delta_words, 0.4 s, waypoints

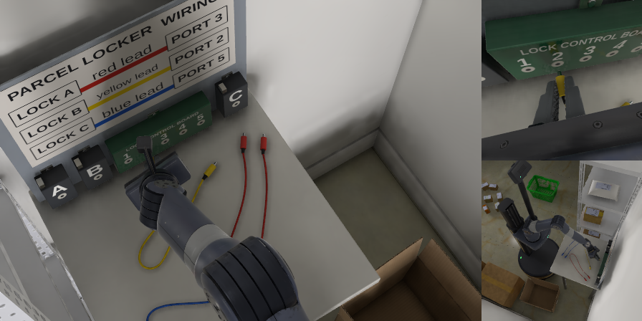R -177 1283 581, -18 74 65, 83 -24 50, 11. Camera 2192, -1 91 42, 100 1 0

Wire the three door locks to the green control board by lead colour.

R left 5 up 1 away 10 tipaway 0 close 11
